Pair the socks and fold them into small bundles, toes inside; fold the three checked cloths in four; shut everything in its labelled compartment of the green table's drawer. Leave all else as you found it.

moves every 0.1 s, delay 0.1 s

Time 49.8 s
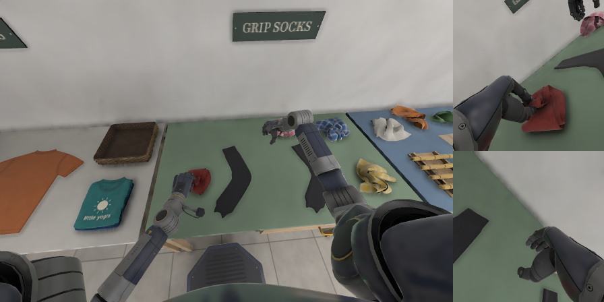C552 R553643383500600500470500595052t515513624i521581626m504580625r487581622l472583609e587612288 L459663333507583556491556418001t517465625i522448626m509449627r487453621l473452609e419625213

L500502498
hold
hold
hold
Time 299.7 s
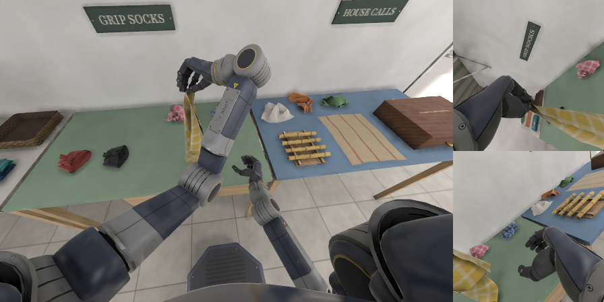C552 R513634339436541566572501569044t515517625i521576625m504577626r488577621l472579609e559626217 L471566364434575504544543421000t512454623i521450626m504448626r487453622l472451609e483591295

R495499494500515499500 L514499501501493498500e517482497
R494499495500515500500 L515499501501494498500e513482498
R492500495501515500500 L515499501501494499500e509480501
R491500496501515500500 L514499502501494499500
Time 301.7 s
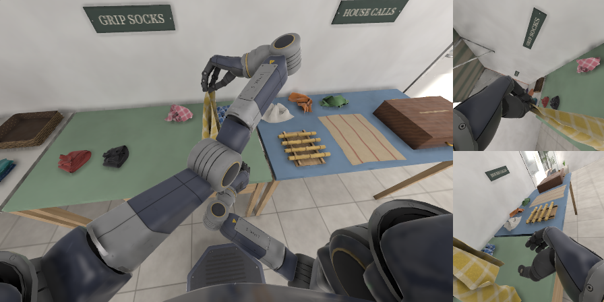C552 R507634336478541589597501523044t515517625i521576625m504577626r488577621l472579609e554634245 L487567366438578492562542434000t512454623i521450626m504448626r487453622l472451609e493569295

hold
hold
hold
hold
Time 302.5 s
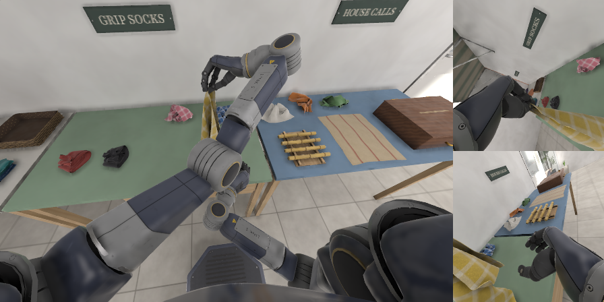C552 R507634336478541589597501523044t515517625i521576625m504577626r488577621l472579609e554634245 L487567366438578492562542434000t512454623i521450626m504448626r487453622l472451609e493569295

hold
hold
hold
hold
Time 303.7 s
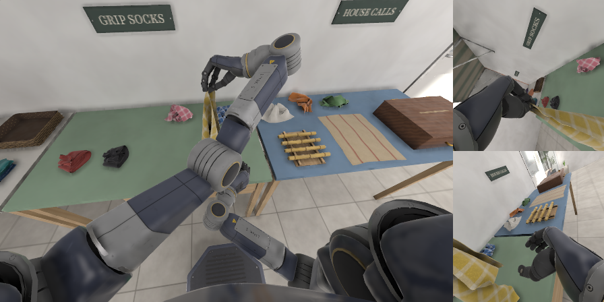C552 R507634336478541589597501523044t515517625i521576625m504577626r488577621l472579609e554634245 L487567366438578492562542434000t512454623i521450626m504448626r487453622l472451609e493569295

hold
hold
hold
hold
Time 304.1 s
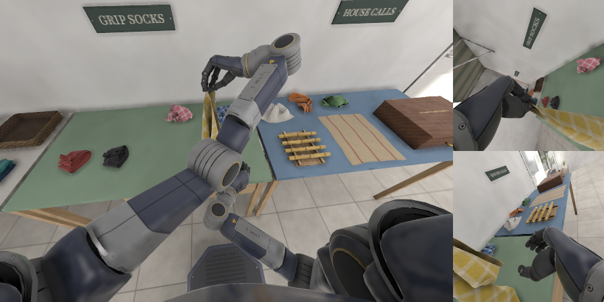C552 R507634336478541589597501523044t515517625i521576625m504577626r488577621l472579609e554634245 L487567366438578492562542434000t512454623i521450626m504448626r487453622l472451609e493569295

hold
hold
hold
hold
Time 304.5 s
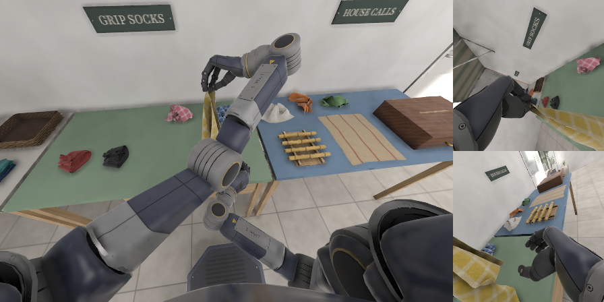C552 R507634336478541589597501523044t515517625i521576625m504577626r488577621l472579609e554634245 L487567366438578492562542434000t512454623i521450626m504448626r487453622l472451609e493569295

hold
hold
hold
hold
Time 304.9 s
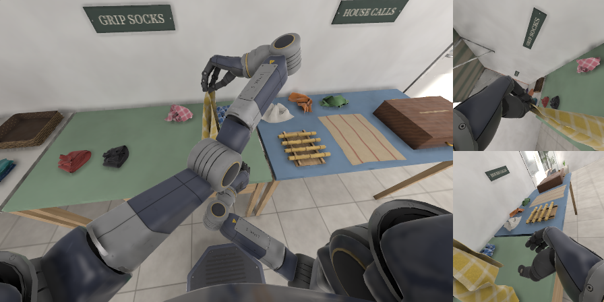C552 R507634336478541589597501523044t515517625i521576625m504577626r488577621l472579609e554634245 L487567366438578492562542434000t512454623i521450626m504448626r487453622l472451609e493569295

hold
hold
hold
hold
hold
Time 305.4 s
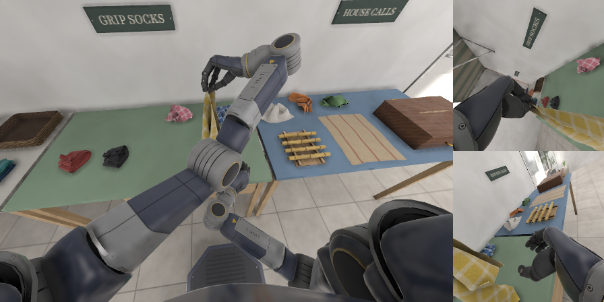C552 R507634336478541589597501523044t515517625i521576625m504577626r488577621l472579609e554634245 L487567366438578492562542434000t512454623i521450626m504448626r487453622l472451609e493569295

hold
hold
hold
hold
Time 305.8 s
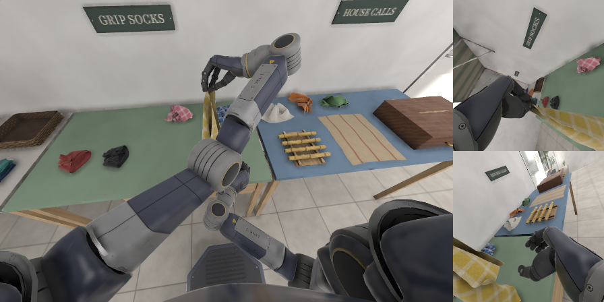C552 R507634336478541589597501523044t515517625i521576625m504577626r488577621l472579609e554634245 L487567366438578492562542434000t512454623i521450626m504448626r487453622l472451609e493569295

hold
hold
hold
hold
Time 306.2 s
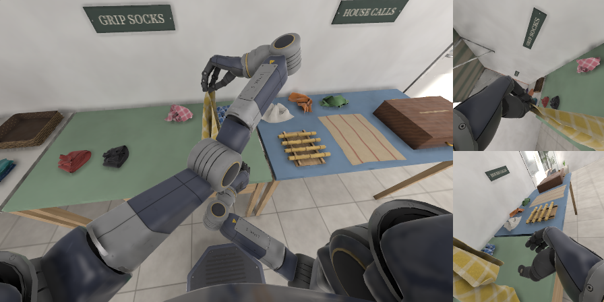C552 R507634336478541589597501523044t515517625i521576625m504577626r488577621l472579609e554634245 L487567366438578492562542434000t512454623i521450626m504448626r487453622l472451609e493569295

hold
hold
hold
hold
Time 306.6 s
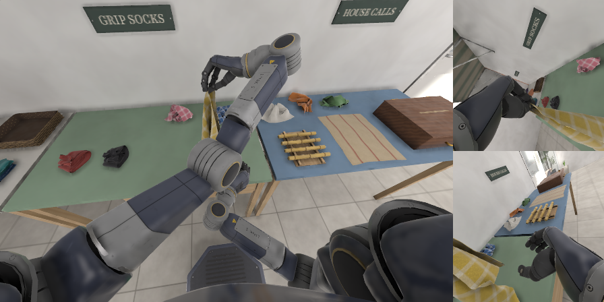C552 R507634336478541589597501523044t515517625i521576625m504577626r488577621l472579609e554634245 L487567366438578492562542434000t512454623i521450626m504448626r487453622l472451609e493569295

hold
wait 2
R499500503501499500500
R498500508502498500500
R497501514504497501500
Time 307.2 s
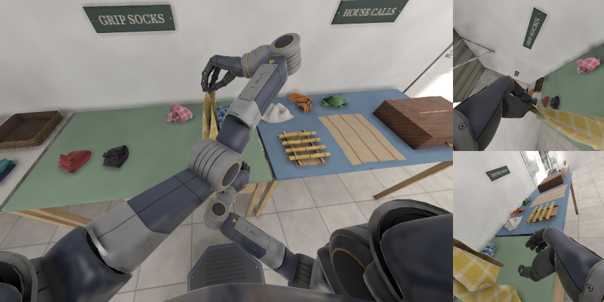C552 R507634337477540589597500524044t515517625i521576625m504577626r488577621l472579609e554634245 L487567366438578492562542434000t512454623i521450626m504448626r487453622l472451609e493569295

R496501518505496502500
R496501520506496502500
R496500520506496501500
R495500519505495501500
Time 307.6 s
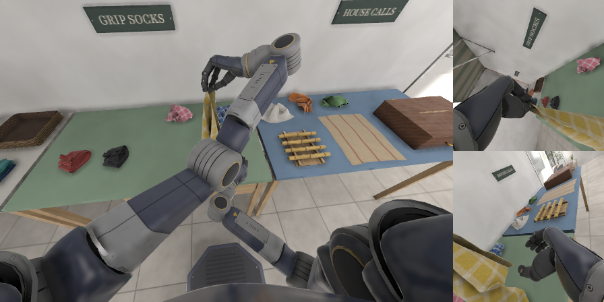C552 R505635346472532590595500530044t515517625i521576625m504577626r488577621l472579609e554634246 L487567366438578492562542434000t512454623i521450626m504448626r487453622l472451609e493569295

R496501518505495502500
R497501515504497502500
R497500511503498501500
R498499505502498500500
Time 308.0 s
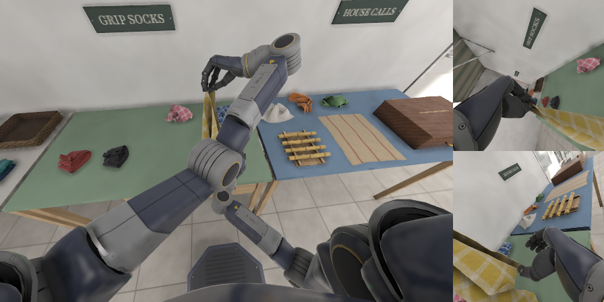C552 R503635353466526590594501535044t515517625i521576625m504577626r488577621l472579609e553634248 L487567366438578492562542434000t512454623i521450626m504448626r487453622l472451609e493569295

hold
hold
hold
hold
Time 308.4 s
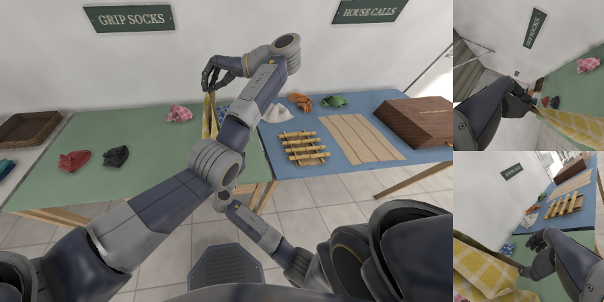C552 R503635354464525590593500537044t515517625i521576625m504577626r488577621l472579609e553634248 L487567366438578492562542434000t512454623i521450626m504448626r487453622l472451609e493569295

hold
hold
R499501502
R499502505
R499503508
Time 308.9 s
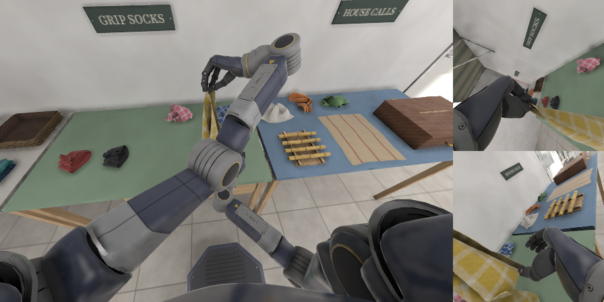C552 R503635355465525590593500537044t515517625i521576625m504577626r488577621l472579609e553634249 L487567366438578492562542434000t512454623i521450626m504448626r487453622l472451609e493569295

R499503510
R498502511
R498501511
R499499511
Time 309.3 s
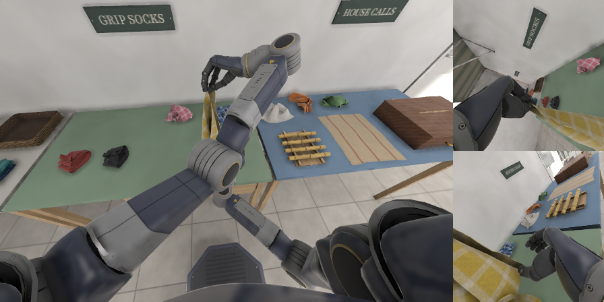C552 R503637360465524590593500537044t515517625i521576625m504577626r488577621l472579609e552634253 L487567366438578492562542434000t512454623i521450626m504448626r487453622l472451609e493569295

R500499510
R500499509
R500499506
R500498503
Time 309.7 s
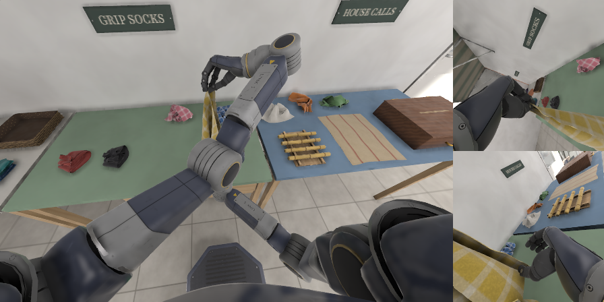C552 R503637365465525590593500537044t515517625i521576625m504577626r488577621l472579609e552634257 L487567366438578492562542434000t512454623i521450626m504448626r487453622l472451609e493569295

hold
hold
hold
hold
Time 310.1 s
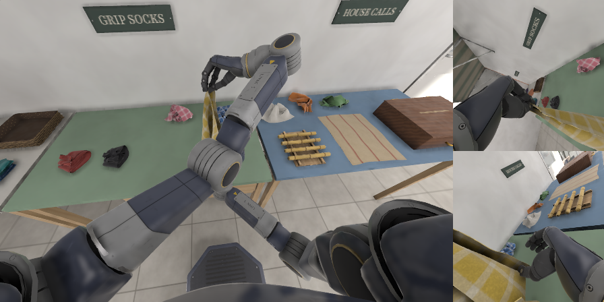C552 R503637365465525590593500537044t515517625i521576625m504577626r488577621l472579609e552634258 L487567366438578492562542434000t512454623i521450626m504448626r487453622l472451609e493569295

hold
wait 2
R501500499
R503501500
R504501501
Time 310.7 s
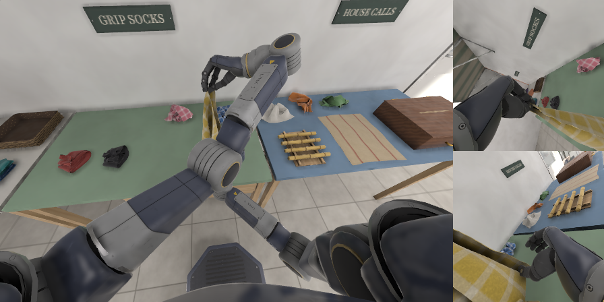C552 R503637365465525590593500537044t515517625i521576625m504577626r488577621l472579609e552634258 L487567366438578492562542434000t512454623i521450626m504448626r487453622l472451609e493569295

R504500502
R503499504
R502499505
R501499505
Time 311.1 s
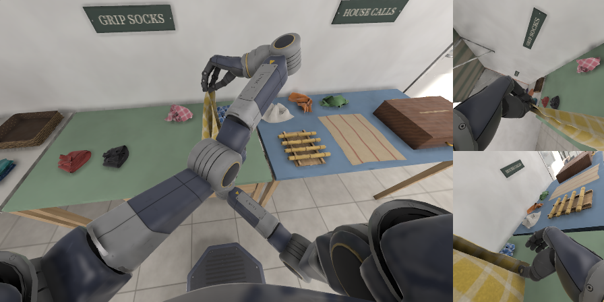C552 R505637367465525590593500537044t515517625i521576625m504577626r488577621l472579609e552634257 L487567366438578492562542434000t512454623i521450626m504448626r487453622l472451609e493569295

R500499504
hold
R499499500
hold
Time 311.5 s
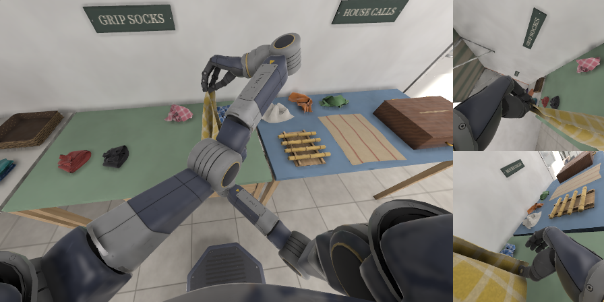C552 R506637369465525590593500537044t515517625i521576625m504577626r488577621l472579609e552633259 L487567366438578492562542434000t512454623i521450626m504448626r487453622l472451609e493569295

hold
hold
hold
hold
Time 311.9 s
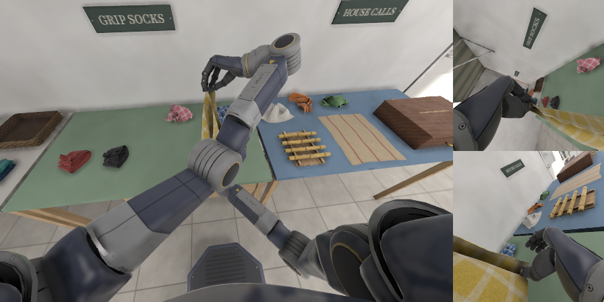C552 R506637369465525590593500537044t515517625i521576625m504577626r488577621l472579609e552633259 L487567366438578492562542434000t512454623i521450626m504448626r487453622l472451609e493569295

hold
hold
hold
hold
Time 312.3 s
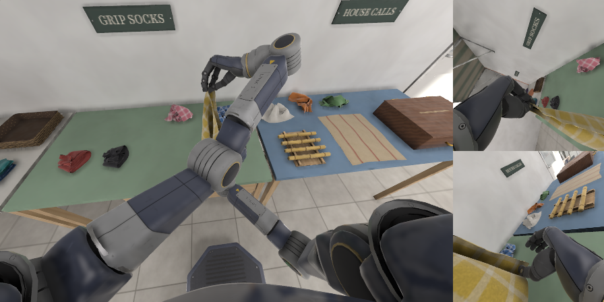C552 R506637369465525590593500537044t515517625i521576625m504577626r488577621l472579609e552633259 L487567366438578492562542434000t512454623i521450626m504448626r487453622l472451609e493569295

hold
hold
hold
hold
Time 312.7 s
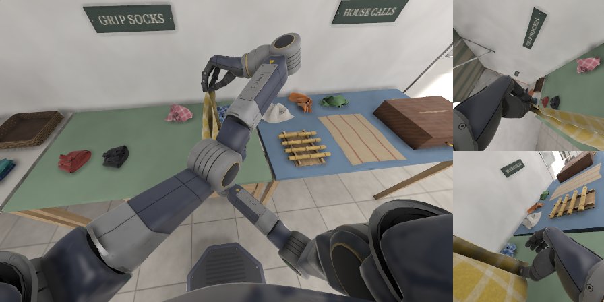C552 R506637369465525590593500537044t515517625i521576625m504577626r488577621l472579609e552633259 L487567366438578492562542434000t512454623i521450626m504448626r487453622l472451609e493569295

hold
R500499499500497500500
R500499500500493500500
R500499502500490500500
R500498502500487500500
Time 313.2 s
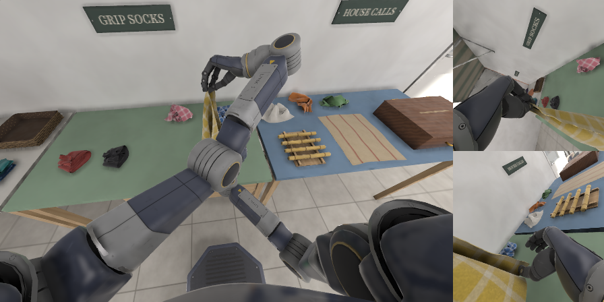C552 R506637369460525588591500541044t515517625i521576625m504577626r488577621l472579609e552634256 L487567366438578492562542434000t512454623i521450626m504448626r487453622l472451609e493569295

R500499502500486500500
R500499502500486500500
R499499503500485500500
R499499503500485500500
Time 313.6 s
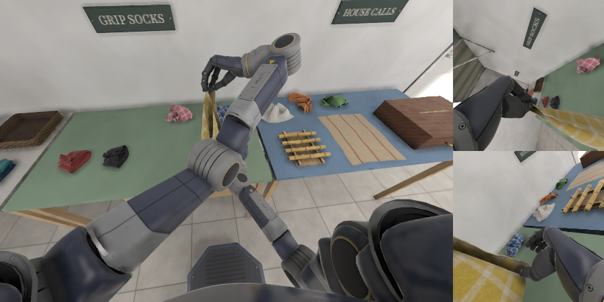C552 R505637371443525578581500559044t515517625i521576625m504577626r488577621l472579609e552634249 L487567366438578492562542434000t512454623i521450626m504448626r487453622l472451609e493569295

R500498502501486500500
R500498502501487500500
R499499502500489500500
R499498502500491500500
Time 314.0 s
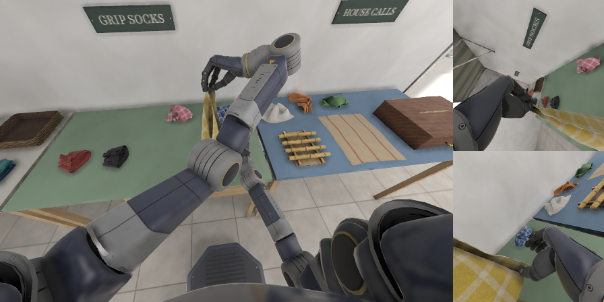C552 R504637371427524564566500575044t515517625i521576625m504577626r488577621l472579609e551634246 L487567366438578492562542434000t512454623i521450626m504448626r487453622l472451609e493569295

R499498500
hold
hold
hold
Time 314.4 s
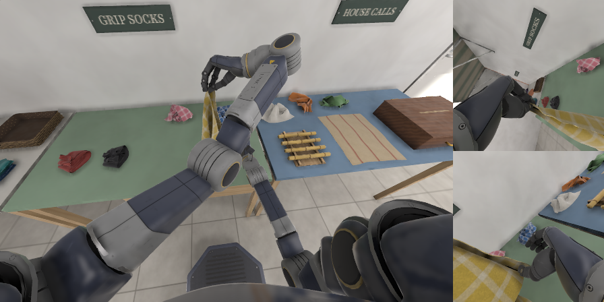C552 R504636372422524558560501580044t515517625i521576625m504577626r488577621l472579609e551634247 L487567366438578492562542434000t512454623i521450626m504448626r487453622l472451609e493569295

R499499499
Rt500506500i500495500m500494500r500495500l500496500
hold
R498500498i500495500m500494500r500495500l500495500
Rt500505500i500495500m500494500r500496500l500495500
R498499498t500504500i500495500m500494500r500496500l500495500
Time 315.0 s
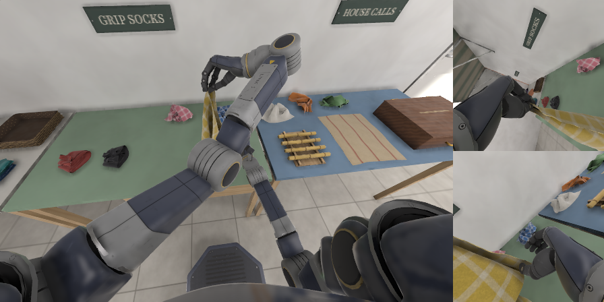C552 R504636372422524558560501580033t515522625i521571625m504571626r488572621l472574609e551634247 L487567366438578492562542434000t512454623i521450626m504448626r487453622l472451609e493569295

R498499499t500504500i500495500m500494500r500496500l500495500
R497499499t500505500i500495500m500494500r500496500l500495500
Rt500505500i500495500m500494500r500496500l500495500
R498499498t500505500i500495500m500494500r500496500l500495500
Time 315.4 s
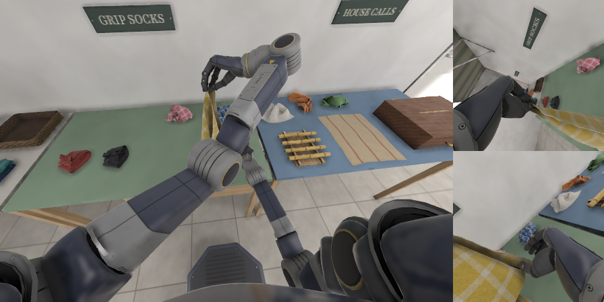C552 R503636372422524558560501580022t515527625i521565625m504563626r488567621l472568609e552634247 L487567366438578492562542434000t512454623i521450626m504448626r487453622l472451609e493569295

Rt500505500i500495500m500494500r500496500l500494500
R498500498t500505500i500495500m500494500r500496500l500494500
R498500498t499505500i500495500m500494500r500496500l501494500
Rt499505500i500495500m500494500r500496500l501494500
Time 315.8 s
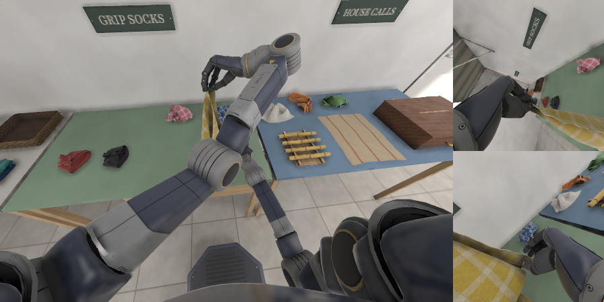C552 R503636372422524558560501580009t516534625i521559625m504556626r488562621l472561609e551634247 L487567366438578492562542434000t512454623i521450626m504448626r487453622l472451609e493569295

R498499499t500505500i500495500m500494499r500496500l500494500
R497499499t500506500i500494500m500494499r500496500l500494500
Rt500506500i500494500r500496500l500494500
R498499498t500508499i500493498r500495500
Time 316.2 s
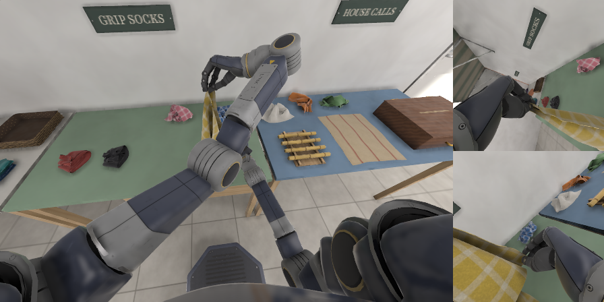C552 R502636372422524558560501580000t515538625i521553626m504550626r488557621l472553610e552634247 L487567366438578492562542434000t512454623i521450626m504448626r487453622l472451609e493569295

Rt500507499i500497499m500498499r500494500
Rt501516494i499491497m501494497r500493500
Rt503528487i498484493m501490495
Rt504535481i498479490m501488493
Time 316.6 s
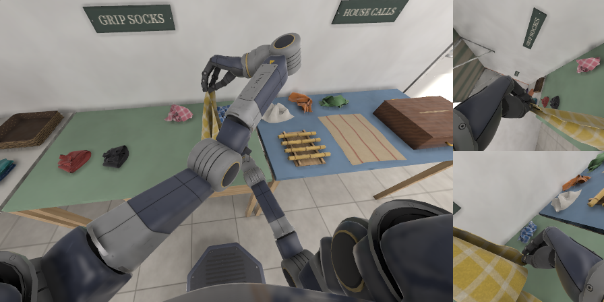C552 R502636371422524558560501580000t515540626i521552626m504550627r488550622l472549610e552634247 L487567366438578492562542434000t512454623i521450626m504448626r487453622l472451609e493569295

Ri498480491
Rt503532483
Rm498489494
hold
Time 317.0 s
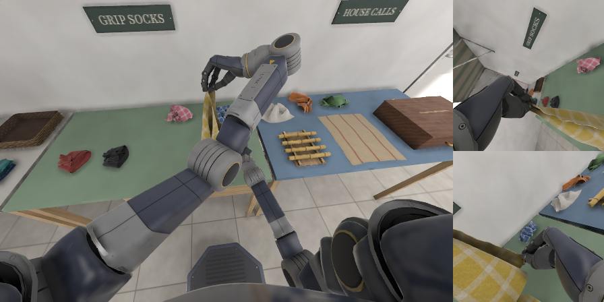C552 R502636371422525558560501580000t518543624i521552626m508548626r488547622l472549610e552634247 L487567366438578492562542434000t512454623i521450626m504448626r487453622l472451609e493569295

Rt502531483
hold
Rm502495497
hold
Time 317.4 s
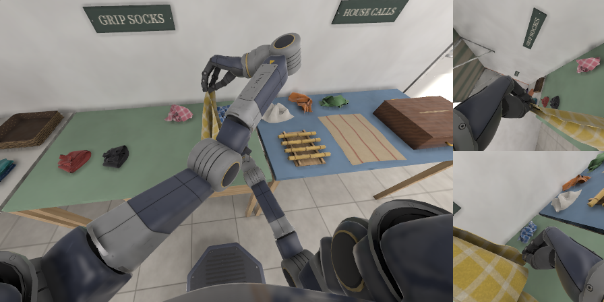C552 R502636371422524558560501580000t517544624i521552626m503543624r488547621l472549610e552634247 L487567366438578492562542434000t512454623i521450626m504448626r487453622l472451609e493569295

Rm501495497
hold
hold
hold
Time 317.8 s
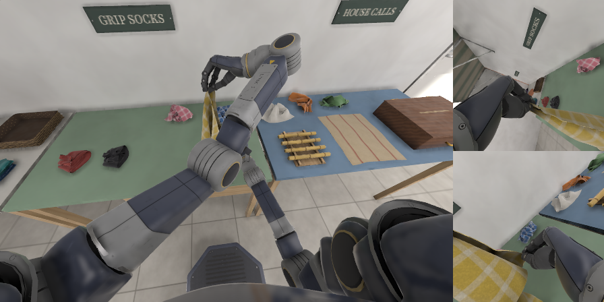C552 R502636371422525558560501580000t519544624i522553626m506542623r488547621l472549610e552634247 L487567366438578492562542434000t512454623i521450626m504448626r487453622l472451609e493569295

hold
hold
hold
hold
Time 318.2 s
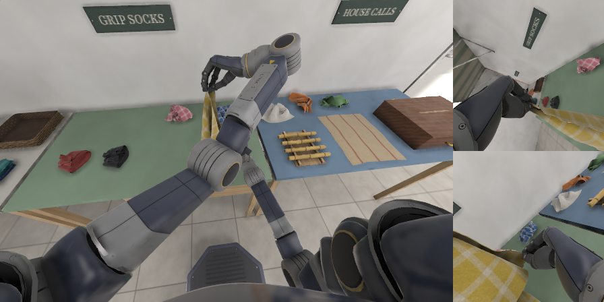C552 R502636371422524558560501580000t519545624i521553626m506541622r488547621l472549610e552634247 L487567366438578492562542434000t512454623i521450626m504448626r487453622l472451609e493569295

hold
hold
hold
Rt501529484
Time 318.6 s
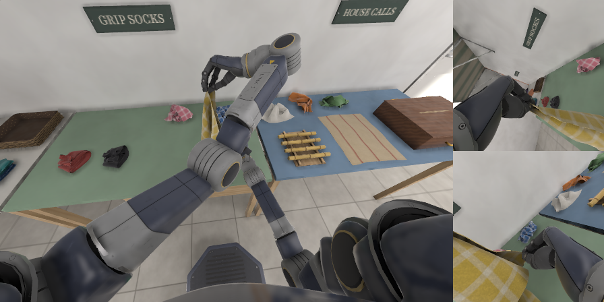C552 R502636371422524558560501580000t518545624i521554627m506540622r488547621l472549610e552634247 L487567366438578492562542434000t512454623i521450626m504448626r487453622l472451609e493569295

hold
hold
hold
hold
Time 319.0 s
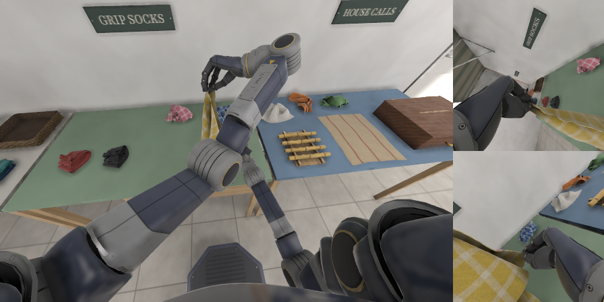C552 R502636371422524558560501580000t519545624i521554627m506540622r488547621l472549610e552634247 L487567366438578492562542434000t512454623i521450626m504448626r487453622l472451609e493569295

hold
hold
hold
hold
